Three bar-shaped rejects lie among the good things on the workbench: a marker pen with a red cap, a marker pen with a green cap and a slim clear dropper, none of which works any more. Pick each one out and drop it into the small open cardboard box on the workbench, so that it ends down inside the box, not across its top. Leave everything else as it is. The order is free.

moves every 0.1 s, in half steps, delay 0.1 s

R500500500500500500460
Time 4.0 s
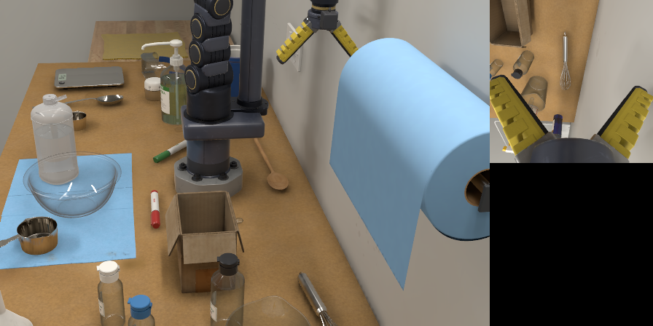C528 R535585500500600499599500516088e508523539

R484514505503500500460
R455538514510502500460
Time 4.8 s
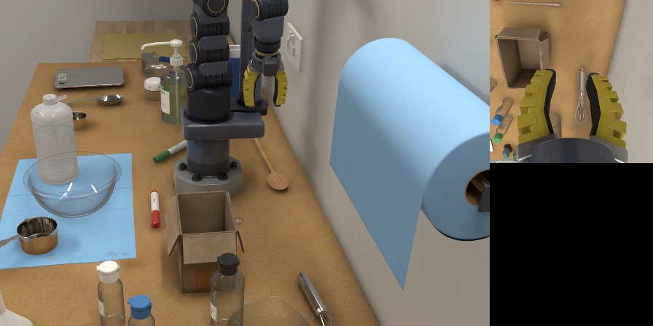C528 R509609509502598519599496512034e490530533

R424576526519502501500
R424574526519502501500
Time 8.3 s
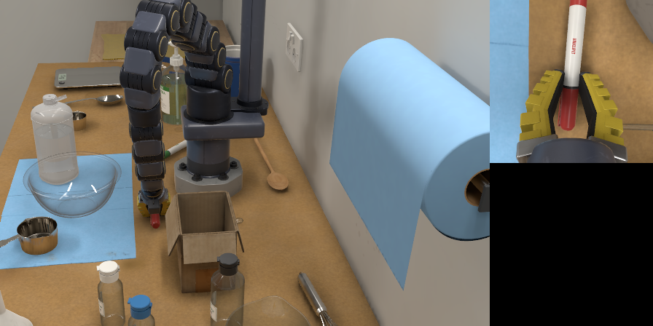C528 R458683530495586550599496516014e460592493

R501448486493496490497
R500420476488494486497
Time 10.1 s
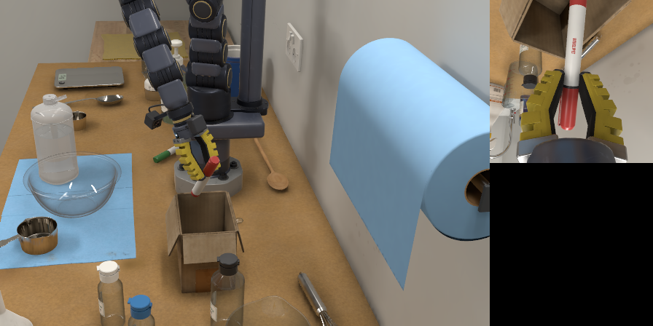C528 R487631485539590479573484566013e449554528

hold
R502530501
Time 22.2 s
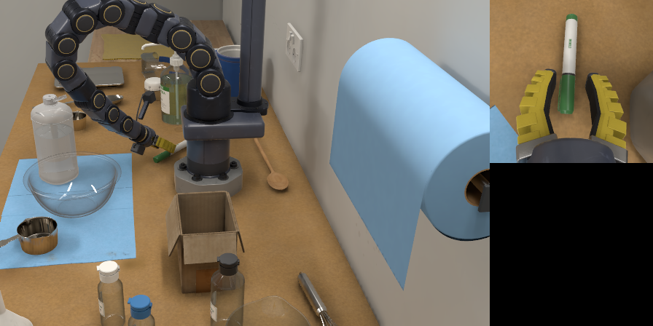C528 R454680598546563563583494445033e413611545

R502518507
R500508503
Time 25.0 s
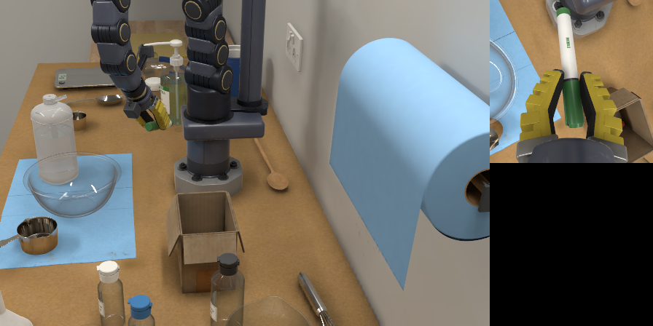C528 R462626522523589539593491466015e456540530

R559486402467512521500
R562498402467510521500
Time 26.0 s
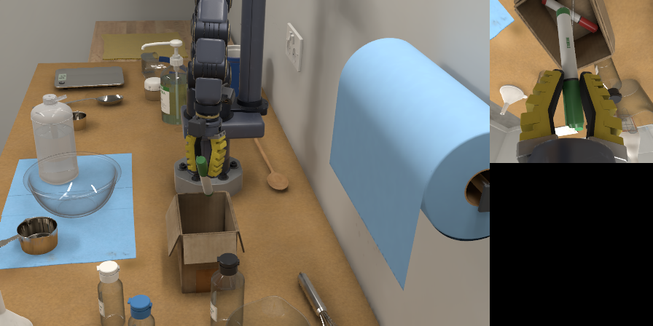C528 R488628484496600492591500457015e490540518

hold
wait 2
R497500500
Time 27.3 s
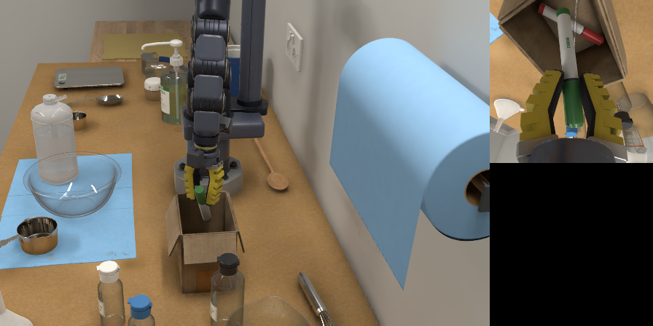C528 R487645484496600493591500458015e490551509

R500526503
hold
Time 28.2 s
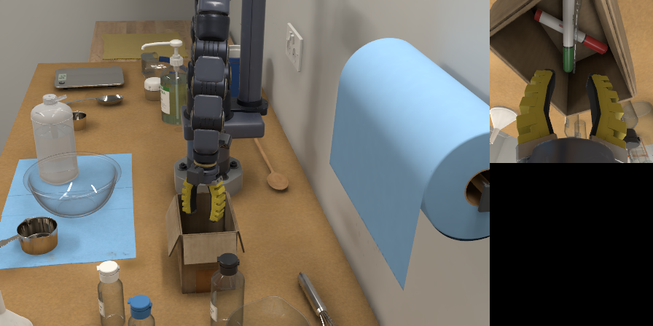C528 R487652485496600493591500458034e490556505

hold
hold
R500470500
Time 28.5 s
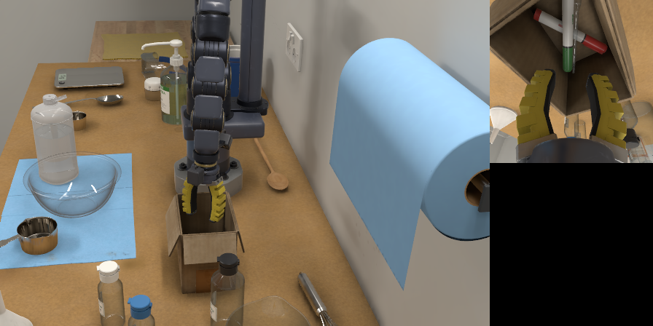C528 R487652484496600493591500458034e490556505

R501438498500500500527
R501426498
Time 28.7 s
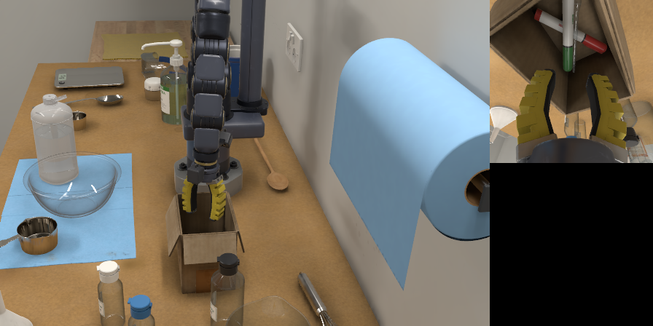C528 R487647484496600492591500458034e490551509

R500428500500500500540
R500436500500500500527
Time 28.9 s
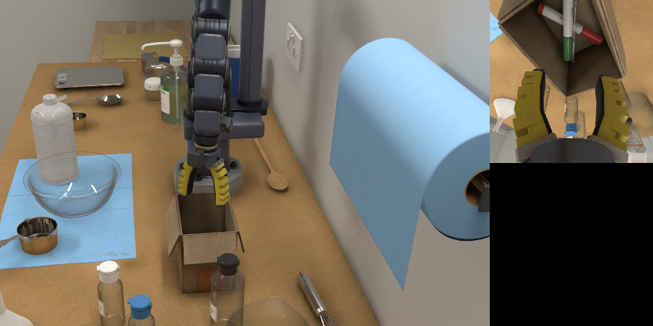C528 R487639484496600492591500458067e490545514

R501450498
R501472498
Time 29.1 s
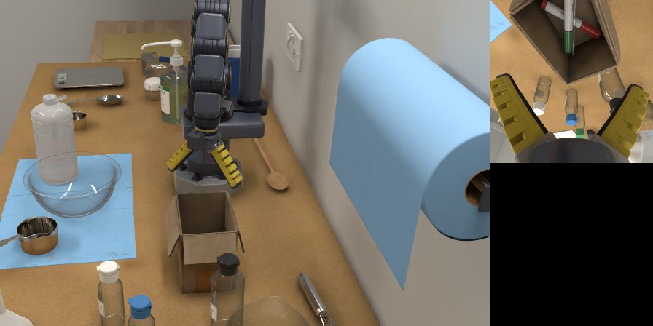C528 R487633485496600492591500458087e490543516

hold
hold
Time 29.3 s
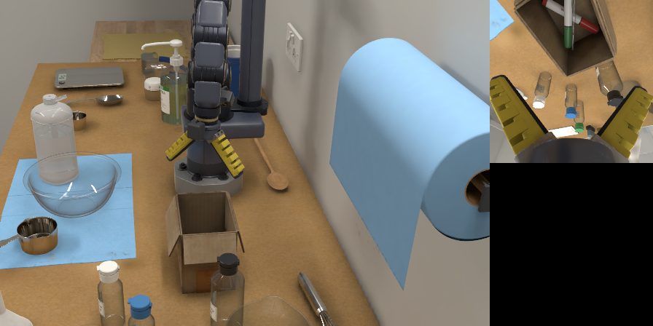C528 R487629484496600492591500458088e490541518

hold
hold
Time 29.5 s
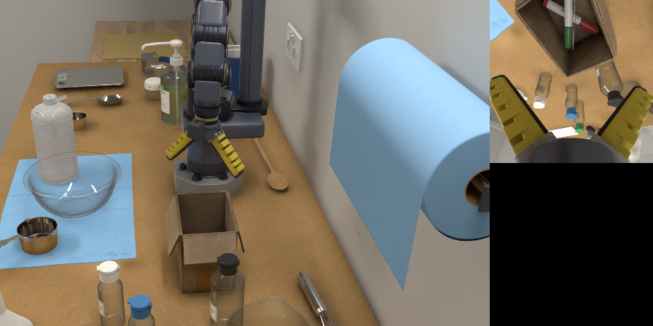C528 R487630484496600492591500458088e490541518

hold
hold
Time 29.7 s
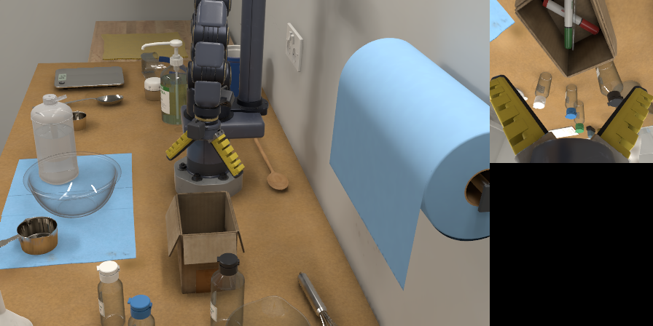C528 R487630484496600492591500458088e490541518

hold
hold
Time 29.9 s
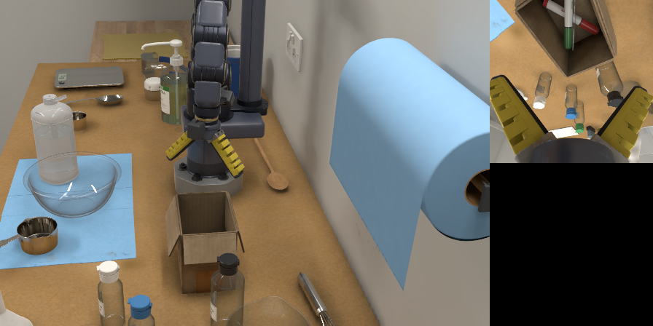C528 R487630484496600492591500458088e490541518

hold
hold
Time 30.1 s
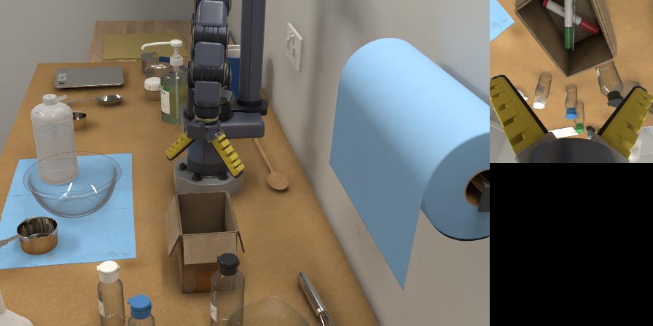C528 R487630484496600492591500458088e490541518

done
